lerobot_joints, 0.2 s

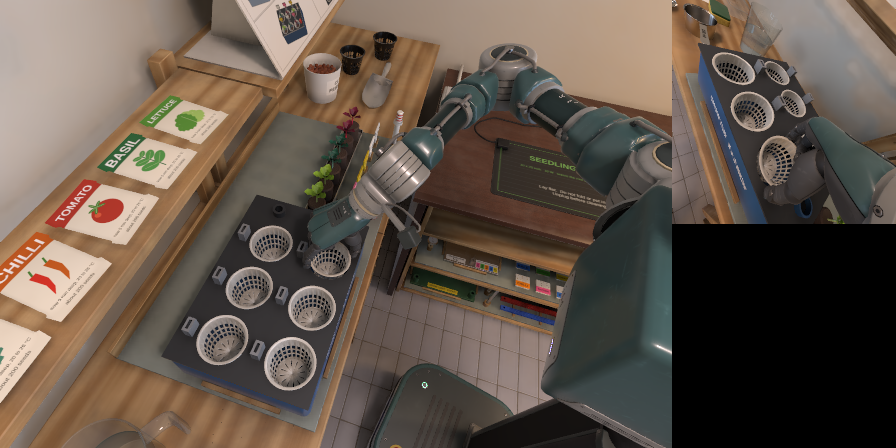R joints 78 46 -91 126 53 -59 40, 444 -5 118, 2 -3 -100, 68 73 0, 49, tips 15 4 125, 15 93 126, 6 44 69, -10 41 61, -21 40 55. Torso joints 687. Base. Camera 277 320 731, 26 -53 -81, -87 -50 5
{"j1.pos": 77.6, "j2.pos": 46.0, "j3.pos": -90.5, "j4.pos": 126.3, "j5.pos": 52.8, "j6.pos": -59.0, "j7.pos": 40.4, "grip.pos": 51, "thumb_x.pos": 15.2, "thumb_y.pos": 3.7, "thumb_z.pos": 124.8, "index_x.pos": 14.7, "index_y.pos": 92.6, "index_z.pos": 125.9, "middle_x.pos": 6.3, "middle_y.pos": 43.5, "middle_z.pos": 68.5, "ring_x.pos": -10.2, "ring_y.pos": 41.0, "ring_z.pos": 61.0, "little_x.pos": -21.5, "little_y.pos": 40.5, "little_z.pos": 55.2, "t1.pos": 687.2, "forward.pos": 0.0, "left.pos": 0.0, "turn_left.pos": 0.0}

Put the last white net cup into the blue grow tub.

{"j1.pos": 77.5, "j2.pos": 46.0, "j3.pos": -90.6, "j4.pos": 126.3, "j5.pos": 52.8, "j6.pos": -59.0, "j7.pos": 40.4, "grip.pos": 36, "thumb_x.pos": 15.2, "thumb_y.pos": 6.9, "thumb_z.pos": 124.9, "index_x.pos": 15.4, "index_y.pos": 89.6, "index_z.pos": 126.2, "middle_x.pos": 6.3, "middle_y.pos": 43.5, "middle_z.pos": 68.4, "ring_x.pos": -10.4, "ring_y.pos": 41.2, "ring_z.pos": 60.9, "little_x.pos": -21.1, "little_y.pos": 40.4, "little_z.pos": 55.1, "t1.pos": 687.1, "forward.pos": -0.2, "left.pos": 0.1, "turn_left.pos": 0.0}
